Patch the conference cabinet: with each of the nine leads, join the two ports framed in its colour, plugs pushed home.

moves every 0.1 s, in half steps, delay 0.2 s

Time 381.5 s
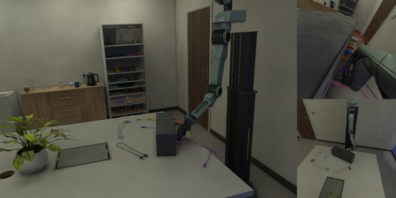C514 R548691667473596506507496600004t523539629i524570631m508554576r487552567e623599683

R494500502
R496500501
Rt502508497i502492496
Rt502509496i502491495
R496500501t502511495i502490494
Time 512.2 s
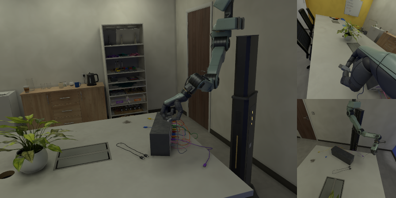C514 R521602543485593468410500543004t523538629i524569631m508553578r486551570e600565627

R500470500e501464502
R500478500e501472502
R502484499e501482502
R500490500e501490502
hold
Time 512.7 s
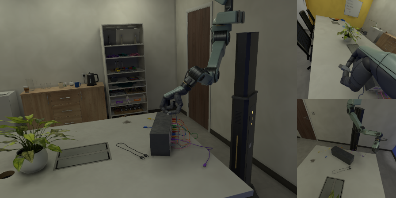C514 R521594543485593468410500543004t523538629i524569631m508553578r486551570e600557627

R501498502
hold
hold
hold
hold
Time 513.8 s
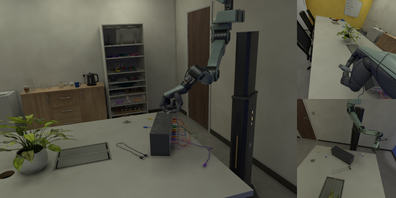C514 R522594545485593468410500543003t523539629i524569631m508553578r486551570e600558627

R535512561t501507498i501493497r500501498
R543518575t501508497i501492496
R549518581t501510496i502490495
R552520585t501511496i502489494m500500499r500500499
R551522587t502512495i503488493
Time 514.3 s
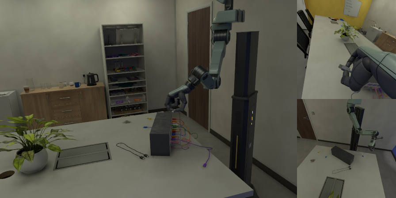C514 R532597561484593467410500543003t522539628i524568631m508554577r486552568e608575641

R551522589t502514494i503486492
R551522589
R550524590t502513494
R548524590
R546526591
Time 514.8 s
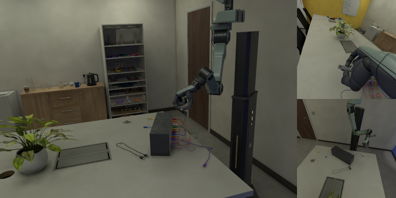C514 R547604587484593467410500543002t522540628i526568631m508554576r486552567e620591662

R542530592
R538532593
R536534592
R534538592
R529540591
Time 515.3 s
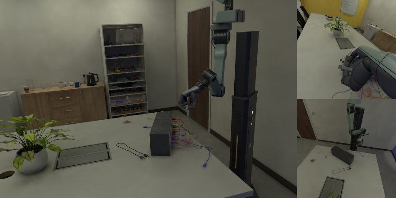C514 R559612613484593467410500543002t522540628i526568631m508554576r486552567e632600687

R525544591
R520546590
R518548589t504513495
R515550587500502500500
R511554586498506501500
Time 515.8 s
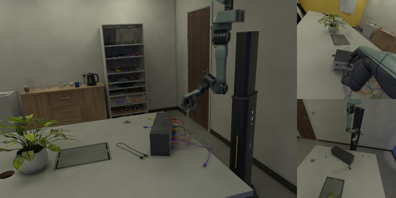C514 R565625638485593467410500543002t523540628i526568631m508554576r486552567e647600712

R509558587499508502500
R506560584497514503500
R502560579495522504500
R500552563497530505500
R497546547497534505500
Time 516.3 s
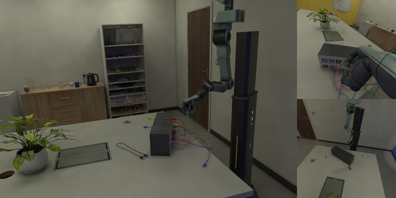C514 R566641661479592466417501555002t523540629i526568631m508554576r486552567e665594728

R495538533499536502500
R495532525501536502500t503512495i500487493
R493528519501536502500t503513494i501486492
R492528515500536500500i502487492
R491528513500536500500
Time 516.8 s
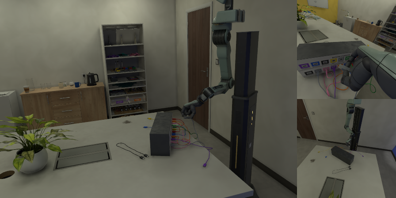C514 R564651669466590474440500580002t524539629i526568631m508554576r486552567e663595727

R491528511502536499500t502512495i501488493
R490528509501536498500i502489494
R488528510501536498500t502512494i502488493
R486530508501534498500t503514494i502487492
R486530508501534498500t502514494
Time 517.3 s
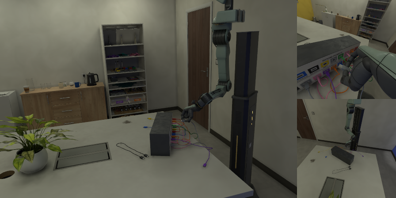C514 R561659673460591488471500596003t524539629i525568631m508554576r486552567e654599717

R483534507501534498500t502512494i502488493
R481536506503534495500t502511495i500489493
R479534506505532494500t502509496i499490494
R479532506506528492500t502511495i500489493
R485524505504522493500t502512495i501488493
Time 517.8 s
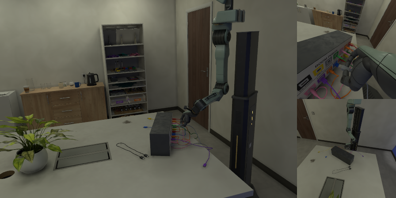C514 R557668675460592501500498600003t524539629i526568631m508554576r486552567e643601704

R490516503503514495500t502514494i502487493
R495508504503508497500t502513494i502488493
R497504503t502508497i502492496
R498502501t501506497i501494496
hold
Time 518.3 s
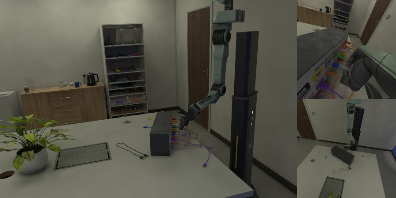C514 R554672677465593509512495599003t524539629i524568631m508554576r486552567e636601697

hold
Ri501494497
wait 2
R492500500499498498500
R484500501497496497500
R474498504496494495500
R468498503496490495500
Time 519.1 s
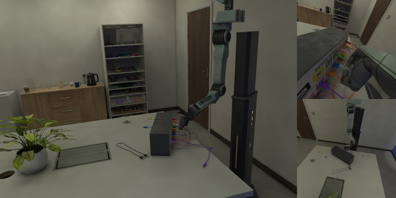C514 R552673677466594508511496599003t524539629i524568631m508554576r486552567e635601697

R470500505
R476500503
R484498503500500500500
R492498500
hold
